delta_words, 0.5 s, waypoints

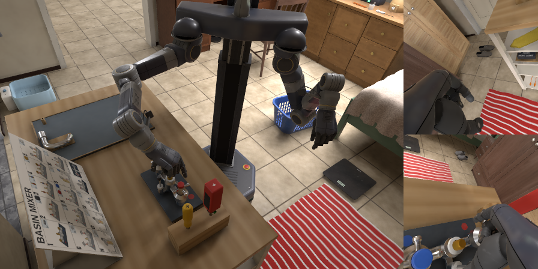R -82 740 575, -2 100 -2, 99 2 -17, 66, tips 17 -8 124, 15 104 124, 6 43 74, -10 40 66, -21 39 60. L 470 737 735, 0 100 0, 15 0 99, 18, tips 15 -24 125, 15 -69 125, 6 -44 74, -10 -40 66, -22 -39 59. Base. Camera 1693, 3 70 72, 100 -4 0

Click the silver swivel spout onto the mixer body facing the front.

R left 5 up 13 away 2 cw 1 close 12t499508500i501490501m500500500r500500499l501500499 L right 0 close 1t500500500i500501500m500501500r500500500l500500500 B500500500
